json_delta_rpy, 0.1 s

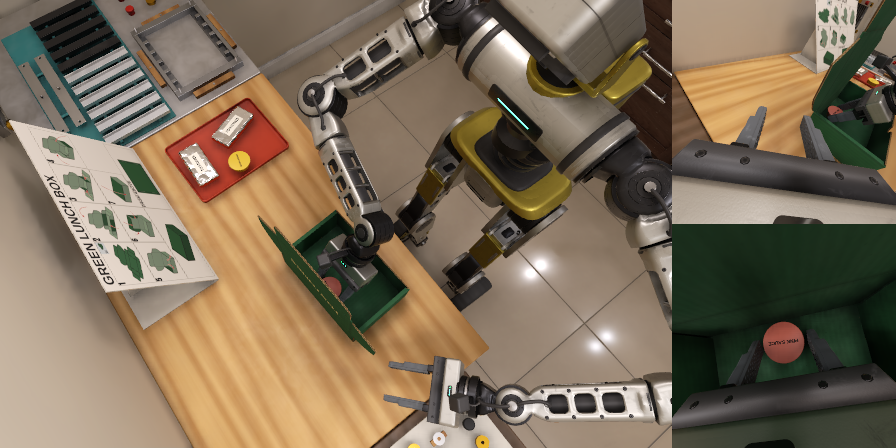R 485 -6 24, 52 4 -85, 9 -100 0, 62. L 509 229 131, 63 -68 -37, -73 -68 0, 48. Base. Camera 620 194 1038, -21 -29 -93, -81 58 0

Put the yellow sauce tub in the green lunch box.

{}
